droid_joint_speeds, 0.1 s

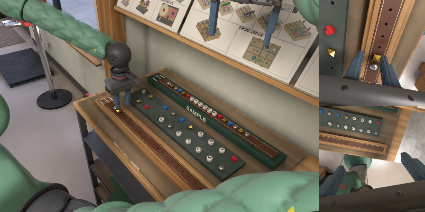R joints 4 133 29 106 142 -101 32, 508 -389 460, 0 0 -100, 0 -100 0, 110. L joints 127 29 -116 121 -64 69 -34, 593 11 74, 0 0 -100, -91 41 0, 33. Torso joints 490. Camera -80 -501 683, 71 37 -59, 47 -88 1

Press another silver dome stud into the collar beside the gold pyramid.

[0.00, 0.00, 0.00, 0.01, 0.00, 0.01, 0.01, 0.00, -0.11, -0.32, 0.09, -0.35, 0.07, 0.02, -0.01, 0.70, 0.005]
